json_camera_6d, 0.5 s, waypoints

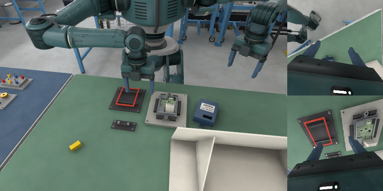R -16 -22 712, 4 74 67, 98 10 -17, 84. L 385 -105 724, 3 72 69, 63 52 -58, 91. Base. Camera 1400, -3 -73 -68
{"right": {"position": [-0.016, -0.022, 0.712], "rotation": [0.191, -0.667, 0.720, 0.981, 0.099, -0.168], "gripper": 0.084}, "left": {"position": [0.385, -0.105, 0.724], "rotation": [0.779, -0.450, 0.437, 0.626, 0.523, -0.579], "gripper": 0.091}, "base": [0.000, 0.000, 0.000]}

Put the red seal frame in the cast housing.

{"right": {"position": [-0.067, -0.024, 0.754], "rotation": [0.191, -0.671, 0.717, 0.981, 0.103, -0.165], "gripper": 0.095}, "left": {"position": [0.385, -0.104, 0.725], "rotation": [0.779, -0.450, 0.436, 0.626, 0.522, -0.579], "gripper": 0.091}, "base": [0.000, 0.000, 0.000]}
